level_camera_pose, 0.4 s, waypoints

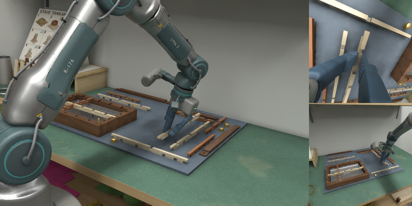R 73 457 1067, -23 96 15, -80 -27 54, 9. Base. Camera 506, 2 32 95, 100 -6 0
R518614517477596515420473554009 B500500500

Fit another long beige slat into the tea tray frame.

R503602522487599504404486525000
